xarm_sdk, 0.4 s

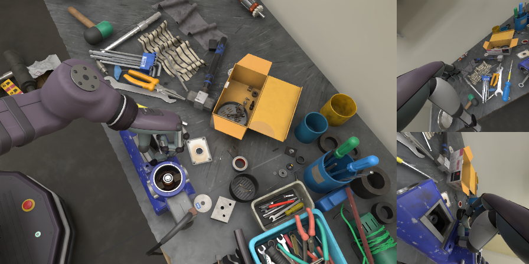R 702 -207 104, 0 -58 -81, 100 2 -2, 0, tips 17 31 121, 17 49 123, 7 37 65, -9 37 57, -23 35 52. L 611 174 333, 0 0 -100, -100 0 0, 114, tips 15 24 137, 21 -109 141, 4 -109 140, -13 -110 136, -28 -111 118. Camera 622 -392 690, 26 33 -91, 87 -49 7
right.set_servo_cartesian([702.4, -207.5, 103.9, -178.4, 35.7, 92.4])
right.set_gripper_position(0)
right.move_thumb(16.9, 30.8, 120.7)
right.move_index(17.2, 49.4, 122.7)
right.move_middle(6.9, 37.3, 65.5)
right.move_ring(-9.1, 36.7, 57.5)
right.move_little(-23.5, 35.3, 52.2)
left.set_servo_cartesian([610.9, 174.1, 332.9, 179.9, 0.0, -90.0])
left.set_gripper_position(850)
left.move_thumb(15.0, 24.4, 137.4)
left.move_index(21.1, -109.2, 140.6)
left.move_middle(4.0, -109.3, 140.5)
left.move_ring(-12.5, -110.0, 135.9)
left.move_little(-28.1, -111.1, 118.1)

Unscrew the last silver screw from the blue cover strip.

right.set_servo_cartesian([702.3, -205.8, 100.9, -177.9, 35.3, 109.4])
right.move_thumb(16.9, 28.9, 120.6)
right.move_index(17.2, 51.1, 122.8)
right.move_middle(7.0, 36.7, 66.0)
right.move_ring(-9.1, 36.8, 57.5)
right.move_little(-22.7, 34.5, 52.8)
left.set_servo_cartesian([610.8, 174.0, 333.0, 180.0, 0.0, -90.0])
